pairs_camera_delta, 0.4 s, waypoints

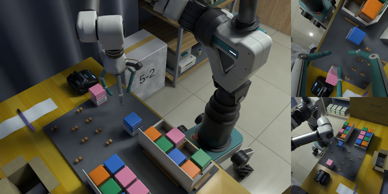R -97 -5 942, 1 67 74, -75 50 -44, 62, tips 0 -37 199, 33 19 199, -33 19 200. Base. Camera 822, -1 -66 -75

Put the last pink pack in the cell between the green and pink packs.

position x=-98 y=-54 z=+49 rotation rx=+0.6 ry=+0.2 rz=+0.3 grip=-1 thumb thumb_x=+0 thumb_y=+0 thumb_z=+0 index index_x=+0 index_y=+0 index_z=+0 middle middle_x=-1 middle_y=-1 middle_z=+0 | base forward=+0 left=+0 turn_left=+0.0
